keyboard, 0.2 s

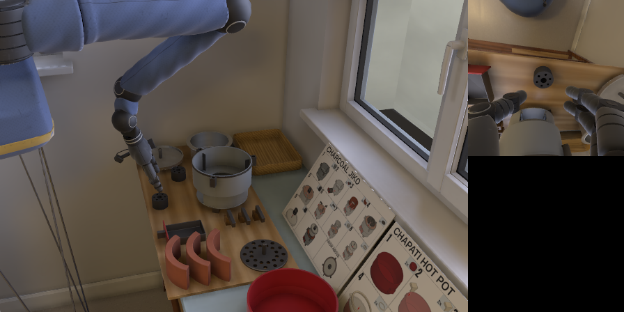R -261 957 1514, 26 94 22, -35 -12 93, 70, tips 0 -47 177, 15 46 178, -15 46 178. Camera 1847, 0 50 87, 100 -1 0

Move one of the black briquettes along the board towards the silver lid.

> a5 f32 w3 k3 e3 l4
